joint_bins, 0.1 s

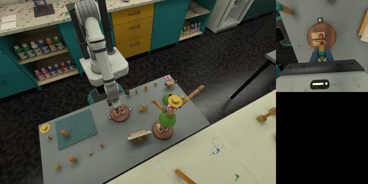R joints 8 23 128 0 29 86, 461 -57 821, 0 0 -100, 100 -7 0, 22. Torso joints 425. Base. Camera 924 -171 1662, -49 30 -82, 51 86 1

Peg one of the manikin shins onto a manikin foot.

128 129 128 128 127 128 0 128 128 128 128
